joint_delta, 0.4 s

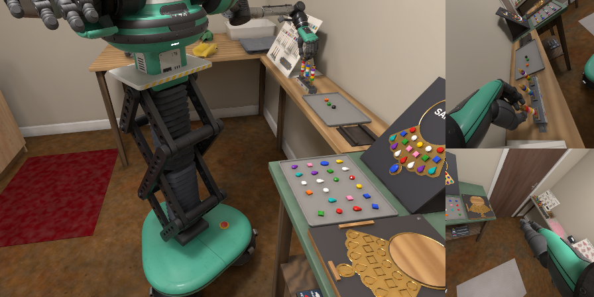R joints 66 111 -33 127 103 -76 25, 342 -377 1263, 0 0 -100, 100 0 0, 30, tips 55 104 74, 27 143 97, 5 153 102, -18 145 97, -40 123 85. L joints -45 47 73 55 95 -88 -93, 61 726 919, 0 0 -100, -95 31 0, 11, tips 15 -33 124, 22 -61 126, 4 -56 124, -13 -54 122, -27 -56 109. Torso joints 352. Base. Camera 799 -507 1334, -62 57 -55, 70 72 -4

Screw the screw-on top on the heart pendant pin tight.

R499499500500500500500499t500500500i500500500m500500499r500500500l500500500 L468376526691438669808514t500506501i499494500m500489501r500487500l500487500 B500500500
